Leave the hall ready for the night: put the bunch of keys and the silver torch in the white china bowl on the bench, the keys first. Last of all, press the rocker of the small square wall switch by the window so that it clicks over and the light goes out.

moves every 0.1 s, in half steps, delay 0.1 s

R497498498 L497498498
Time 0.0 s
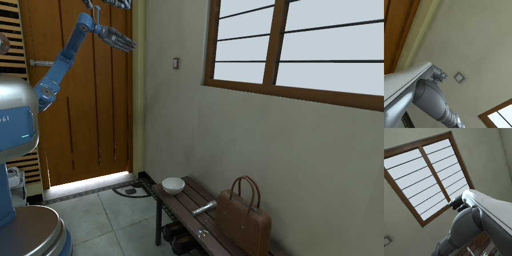C516 R417445462530540586595484474136t521485675i530648677m506649678r482650673l460647646e348520359 L396460619593535494496493400136t521515675i530352677m506351678r482350673l460353646e265497653

Li499500500m500502500
Li497500500m500527498r500515502l500503502
Li494500500m501562479r501559491l502531509
Li493500499m502575446r502582458l509576494
L497496498m502551441r503566425l510584453
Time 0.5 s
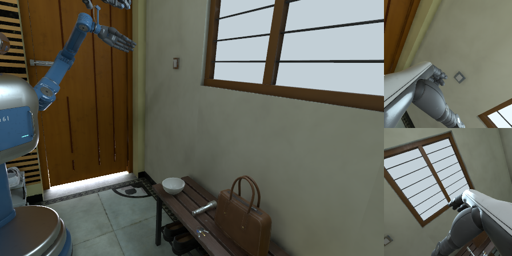C516 R418445462530540586595485474136t521485675i530648677m506649678r482650673l460647646e349520359 L396460619593536494496493400125t521516675i526351677m506387672r482378673l461365651e265497653

Lm502519461r502529442l505547435
Lr501505475l502510452
Lm501501491r501500496l500499485
Lr501500497l501500497
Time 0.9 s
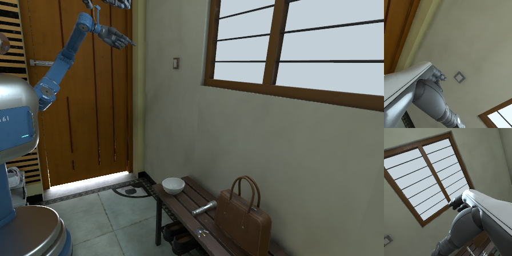C516 R418445462530540586595485474136t521485675i530648677m506649678r482650673l460647646e348520359 L396460619593536494496493400097t521516675i522357678m509438612r485444600l469445591e265497653

R497502498 L497502498m500500496l501500497
R497514498e502518501 L497514498r500500497l501500497e503514499
R497528498e502534501 L497528498r500500497l500500498e504530498
R497542498e502546501 L498540496e504542500
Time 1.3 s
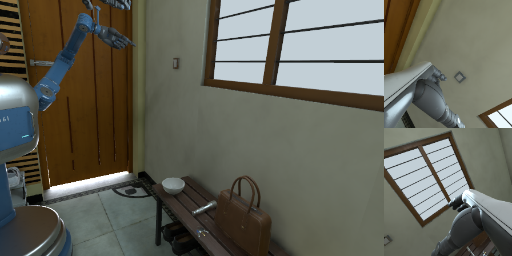C516 R417447462530540586595485474136t521485675i530648677m506649678r482650673l460647646e348521359 L396462619593536494496493400097t521516675i522357678m509438606r486444597l470445586e264499653

R497550498e502552497 L498548496r500499498e505546503
R497550498e502552497 L497548498e504546505
R497542498e503546499 L497540498e503540502
R497532498e502538504 L497532498e502534497
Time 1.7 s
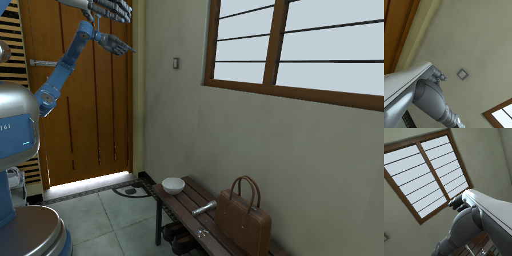C516 R418459462530540586595485474136t521485675i530648677m506649678r482650673l460647646e348534358 L396474619593535494496493400097t521516675i522357678m509438606r486443594l470445585e265511654

R497536498e501540503 L497536498e502538497
R497540498e502544501 L497540498e503542499
R497540498e502544501 L497538498e503540499
R497536498e502542504 L497534498e501536498
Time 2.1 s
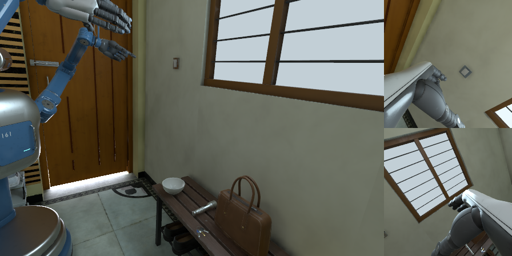C516 R418468462530540586595485474136t521485675i530648677m506649678r482650673l460647646e348543358 L396483619593535494496493400097t521516675i522357678m509438606r486443594l470445585e265520654

R497526498e503534506 L497526498e501530494
R497512498e501520505 L497512498e502518497
hold
hold
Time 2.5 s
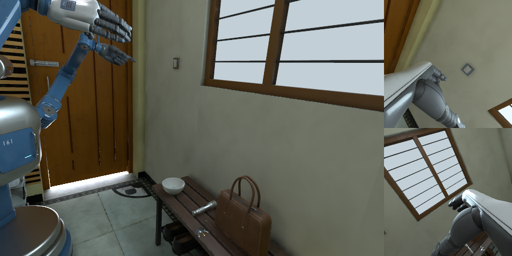C516 R418473462530540586595485474136t521484675i530648677m506649678r482650673l460647646e349547359 L396488619593536494496493400097t521516675i522357678m509438606r486443594l470445585e265524653

hold
hold
L505508491501504498500t500499500i500499500
L512520479504510498500t500496501i500502500
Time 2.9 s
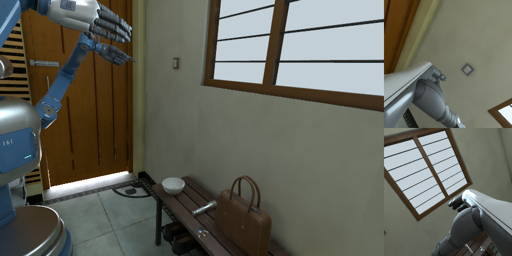C516 R418472462530540586595485474136t521484675i530648677m506649678r482650673l460647646e348547359 L396488619593535494496493400097t521516675i522357678m509438606r486443594l470445585e265525654

L523536465504516498500t500493501i500506500
L531548451506520497500t500491501i500509500
L540558440506524497500t500490501i500509500
L543562435508526495500t500490500i500509500
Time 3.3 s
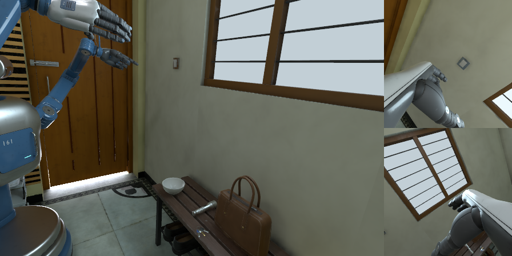C516 R418472462530540586595485474136t521484675i530648677m506649678r482650673l460647646e348547359 L402497610592534483483497401083t522506677i522366678m509438606r486443594l470445585e272533659

L544564433508528495500t500490500i500510500
L544564433505530496500t500490500i500510500
L545564436505528496500t499490500i499510500e557558522
L545564436508528495500t499490500i499510500e558556516
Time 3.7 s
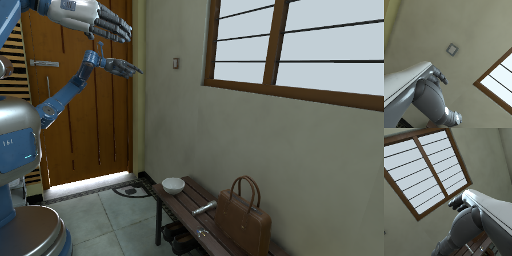C516 R418473462530540586595485474136t521484675i530648677m506649678r482650673l460647646e348547359 L411509597589533468466502406066t522494677i522377678m509438606r486443594l470445585e281542663

L544564433508528495500t500490500i500510493e561560515
L546564434506528494500t501491498i501510487e562564513
L546564434508528495500t500491493i500505491
L548564435508528495500t500490485i500503492
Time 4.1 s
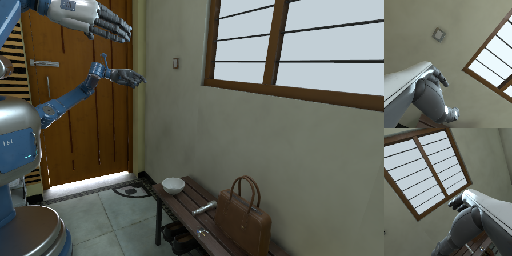C516 R418473462530540586595485474136t521484675i530648677m506649678r482650673l460647646e348547359 L422524582582533453448508415045t522481676i522392670m509438606r486443594l470445585e293553666

L548566435506528494500t501491497i500505500m500500498r500499498l500499499
L547566437506528494500t499509508i500500498m500500499r500499500
L547566437506528494500t499508510i500500498m500500501
L548566438508528495500t499503499i500499497m500500501l500500501
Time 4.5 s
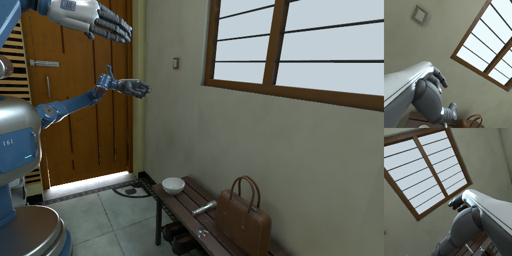C516 R418473462530540586595485474136t521484675i530648677m506649678r482650673l460647646e348547359 L433541566570533437430515430040t522478675i522396664m509438605r486443594l470444584e309570666

L550566439508528495500t500493489
L550566439505526496500t501489489i501504499m500500499r499500499l501500500
L550566439505526496500t501484495i502512497m500500496r499500496l501500497
L549566441506526494500t500500495i500499500m500500501r500501500l500501500
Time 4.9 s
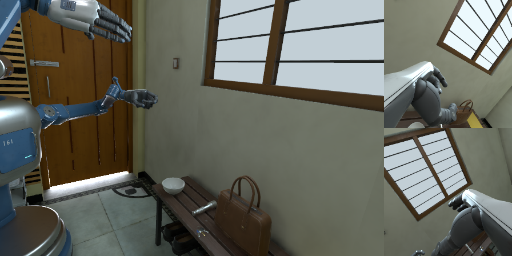C516 R418473462530540586595485474136t521484675i530648677m506649678r482650673l460647646e348547359 L444557552556536425417520447030t522469665i523399662m509438605r486443593l470444584e325591661

L551566442506526494500t500501500i500499500m500500501r501500500l500501500
L551568442506524494500t500496499i500504499m500500496r500499497l500499497
L551568442508518495500t499503498i499496501m500500501r500500501l500500501
L549566441511512497500t500505497m500500502
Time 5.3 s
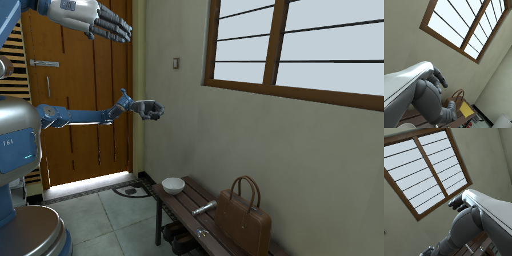C516 R418473462530540586595485474136t521484675i530648677m506649678r482650673l460647646e348547359 L453570540543538418410525464025t522466664i523402661m509438603r486443592l470444583e333603656

L547566440514502499500
L546566439516492500500
L546568439519488500500
L546568439519486500500e564554427
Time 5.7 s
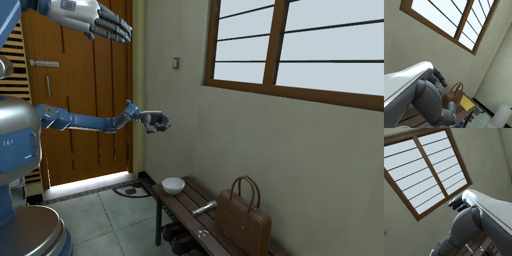C516 R418473462530540586595485474136t521484675i530648677m506649678r482650673l460647646e348547359 L463586527540546421409529470033t522471661i522395662m509438605r486443594l469445585e347616644

L547568440519486500500e561548424
L547568440519486500500e558546421
L547570440519488500500e555544419
L547570440520488502500e551540418
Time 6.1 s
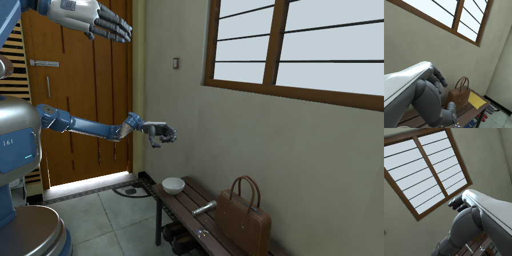C516 R418473462530540586595485474136t521484675i530648677m506649678r482650673l460647646e348546359 L474602514546556431411533467033t522471661i522395662m509438605r486443594l469445585e360626629

L547570440520486502500e547536416
L546570441519486500500e543532416
L548574442519488500500e538532416
L550574443519488500500e537528413
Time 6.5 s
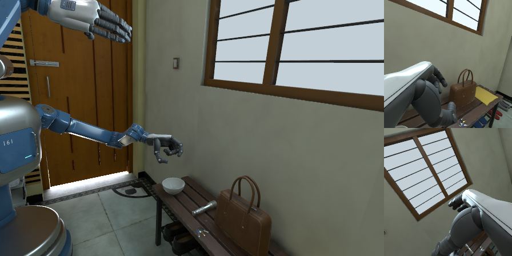C516 R418473462530540586595485474136t521484675i530648677m506649678r482650673l460647646e348546359 L486621500551567445414537465033t522471661i522395662m509438605r486443594l469445585e371634608

L550574443519486500500e536524412
L549574445521486501500
L548572447521486501500
L548572447519486500500
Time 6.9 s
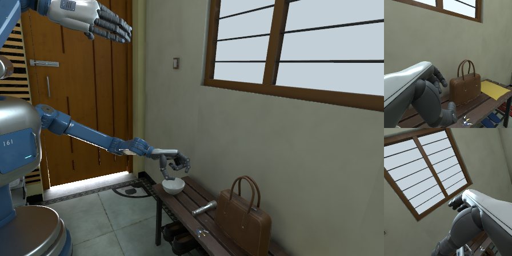C516 R418473462530540586595485474136t521484675i530648677m506649678r482650673l460647646e348546359 L497637488554574459416541464033t522471661i522395662m509438605r486443594l469445585e378639589

L547574449517488499500e523510409
L545570452517488499500
L537556461515490497500
L528546468513492498500
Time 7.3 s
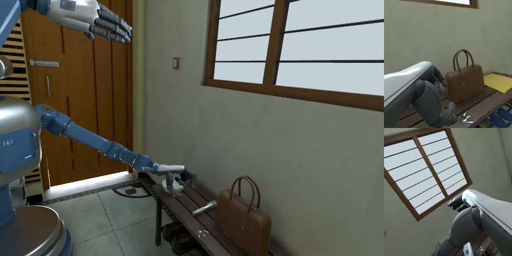C516 R418473461530540586595485474136t521484675i530648677m506649678r482650673l460647646e348546359 L506652479556578472419545463033t522471661i522395662m509438605r486443594l469445585e382640575

L521532480510492499500
L513520489
L506508497503498499500
hold
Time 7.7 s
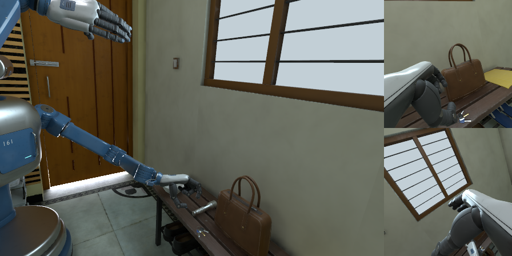C516 R417473461530540586595485474136t521484675i530648677m506649678r482650673l460647646e348546359 L511660473557580480420548463033t522471661i522395662m509438605r486443594l469445585e384641564

hold
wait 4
L498496503
hold
hold
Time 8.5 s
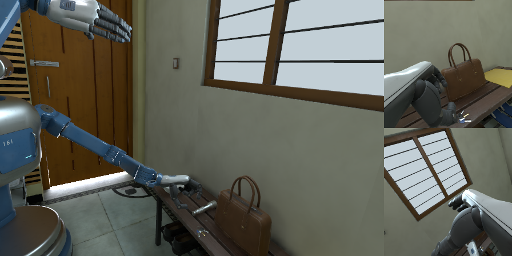C516 R418473461530540586595485474136t521484675i530648677m506649678r482650673l460647646e348546359 L511660474557580480420548463033t522471661i522395662m509438605r486443594l469445585e384641564

hold
L502500501503502502500
L504504500505508503500
L506508501509514505500
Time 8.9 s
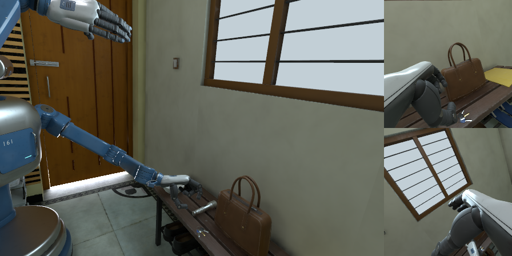C516 R418473461530540586595485474136t521484675i530648677m506649678r482650673l460647646e348546359 L511661474556581481419548466033t522471661i522395662m509438605r486443594l469445585e384640565

L508514502514518508500e512478512
L512518500518522508500e514470511
L513520501520526509500
L515520502519528511500
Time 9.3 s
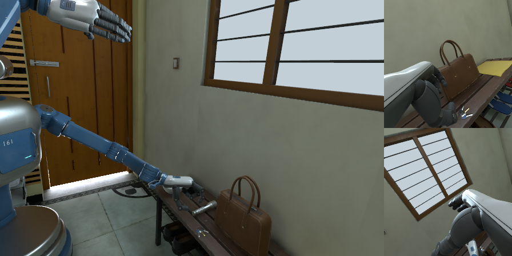C516 R418473461530540586595485474136t521484675i530648677m506649678r482650673l460647646e348546359 L513665474549586483413546483033t522471661i522395662m509438605r486443594l469445585e386636567

L515520502519528511500
L513520501519528511500
L512520500519528511500
L513520501520528509500
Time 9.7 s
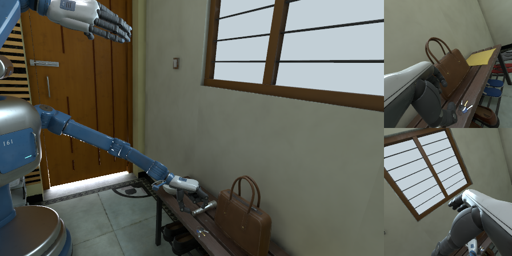C516 R418473461530540586595485474136t521484675i530648677m506649678r482650673l460647646e348546359 L516671474537592488408539509033t522471661i522395662m509438605r486443594l469445585e389629568

L514520499520528509500
L514520499519528511500
L513520498519528511500
L514520499520526509500
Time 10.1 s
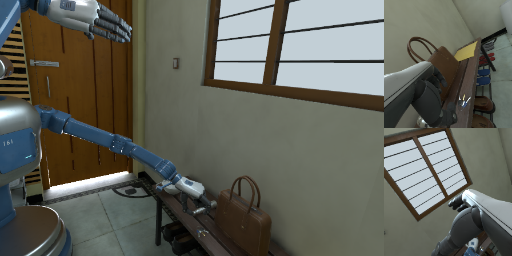C516 R418473461530540586595485474136t521484675i530648677m506649678r482650673l460647646e348546359 L519677474528596496410527533033t522471661i522395662m509438605r486443594l469445585e393621564

L513520498520526509500
L513520498520526509500
L513520498520526509500
L511528497515520506500
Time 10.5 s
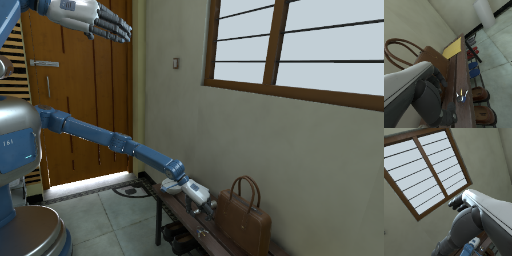C516 R418473461530540586595485474136t521484675i530648677m506649678r482650673l460647646e348546359 L522684474519598508419511557033t522471661i522395662m509438605r486443594l469445585e396613550

L510534499508510502500
L506538501503504499500
L502532501
L497518501
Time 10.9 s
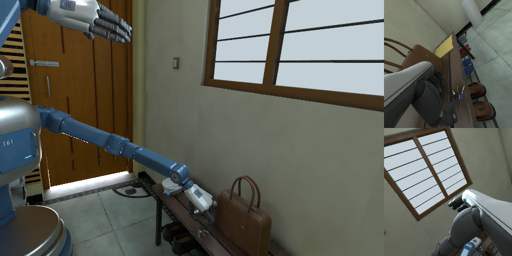C516 R418473461530540586595485474136t521484675i530648677m506649678r482650673l460647646e348546359 L524691474517598510422507562033t522471661i522395662m509438605r486443594l469445585e396613540

hold
hold
hold
hold
hold
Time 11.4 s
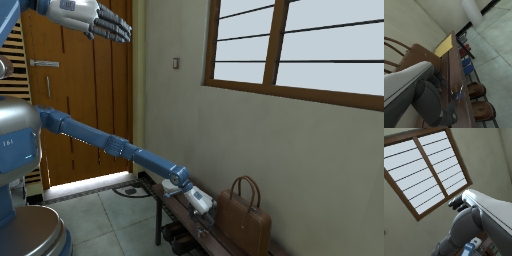C516 R417473461530540586595485474136t521484675i530648677m506649678r482650673l460647646e348546359 L524693474518598510422508562033t522471661i522395662m509438605r486443594l469445585e395614539

L494496503
L492494502
hold
hold
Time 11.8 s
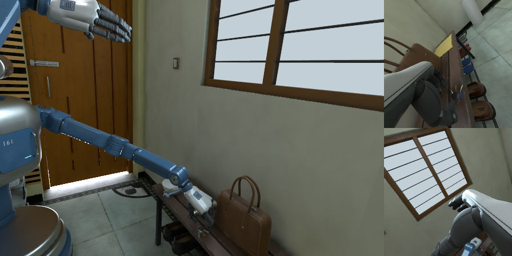C516 R417473461530540586595485474136t521484675i530648677m506649678r482650673l460647646e348546359 L523692474518598510422508561033t522471661i522395662m509438605r486443594l469445585e395614541

hold
L495498501
L494502503502504501500
L494506503502506501500
L493504500500506500500
L494506503500504500500
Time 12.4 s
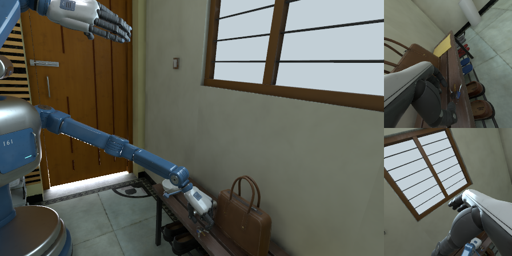C516 R417473461530540586595485474136t521484675i530648677m506649678r482650673l460647646e348546359 L523694474518598510423507564033t522471661i522395662m509438605r486443594l469445585e395614539

L492506505500504500500
L491506504500506500500
L492506505500506500500
L494506503500506500500
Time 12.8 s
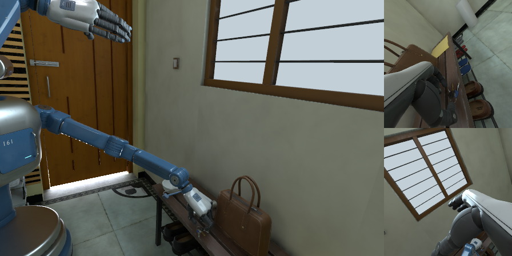C516 R417473461530540586595485474136t521484675i530648677m506649678r482650673l460647646e348546359 L522696474518598510426507567033t522471661i522395662m509438605r486443594l469445585e395615540

L493506500
L494506503500502500500
L494508503
L495506501
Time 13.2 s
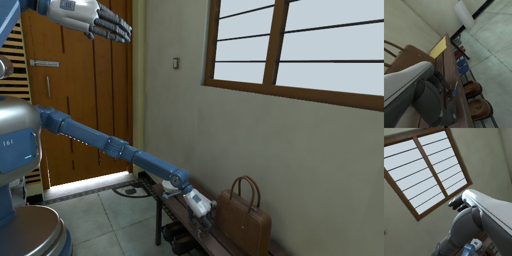C516 R417473461530540586595485474136t521484675i530648677m506649678r482650673l460647646e348546359 L522698474518598509428507569033t522471661i522395662m509438605r486443594l469445585e394616538

L494506499
L495496501
hold
hold
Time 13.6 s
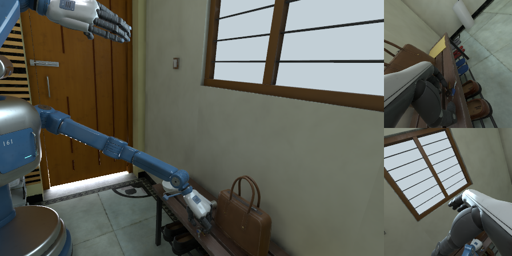C516 R417472461530540586595485474136t521484675i530648677m506649678r482650673l460647646e348546359 L522699474518598509428507569033t522471661i522395662m509438605r486443594l469445585e394616537

hold
hold
hold
L491500499500500500500t501497495i501502496
L489504498t502495494i502505494
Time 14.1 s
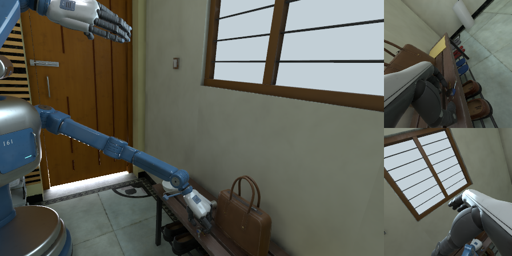C516 R417473461530540586595485474136t521484675i530648677m506649678r482650673l460647646e348546359 L522699475518598509428507569033t522471661i522396662m509438605r486443594l469445585e394616537

L491506499i501505495
L495504501t500498498i500504498
L495500501t500499500i500504500
L495502501t500498500i500505500
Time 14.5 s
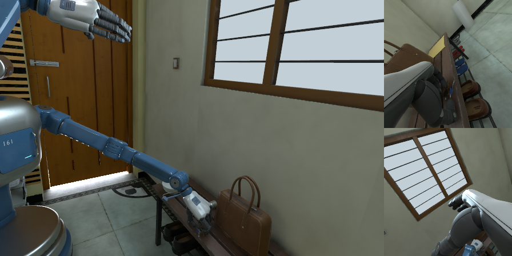C516 R417472461530540586595485474136t521484675i530648677m506649678r482650673l460647646e348546359 L521701474518598509428507569025t523466655i524401656m509438605r486443594l469445585e394617537

Li500505500
Lt501496500i501505500
Lt501495500
Lt500500499i500504501
Lt500501500i500504501
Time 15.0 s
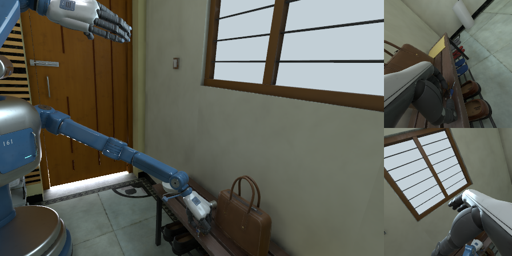C516 R417473461530540586595485474136t521484675i530648677m506649678r482650673l460647646e348546359 L522701474518598509428507569020t524464655i524406656m509438605r486443594l469445585e394617536

Li501504501
Li501505500
hold
Li500505500
hold
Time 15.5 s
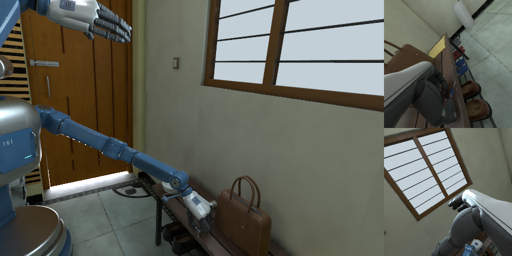C516 R417473461530540586595485474136t521484675i530648677m506649678r482650673l460647646e348546359 L522700474518598509428507569020t524465655i525410656m509438605r486443594l469445585e394617536

Li500504500
Lt500496499i500501500
Lt501493498i501503499m500500498r500499498l501499498
Lm500500496r500500496l501499497
Lm500500495r500500496l501499496
Lt500495499i500502500m500500496r500500496l500500497
Lm500500497r499499497l500499497
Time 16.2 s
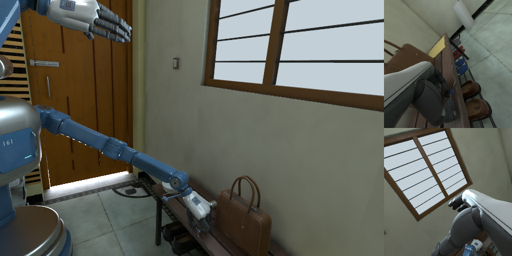C516 R417472461530540586595485474136t521484675i530648677m506649678r482650673l460647646e348546359 L522701474518598509428507569016t524462655i526413655m509438600r486443590l470444581e394617536

L494500503
L494496503
L491492504t501495499i500502501m500500499r500499499
L491486504
